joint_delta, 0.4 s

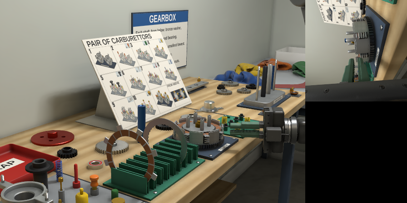R joints 75 70 115 123 89 -94, 370 -308 55, 95 -32 -6, -5 2 -100, 7. Torso joints 499. Base. Camera 713 662 394, -13 -96 -26, -99 13 1

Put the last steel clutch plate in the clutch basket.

R491410497433422600501
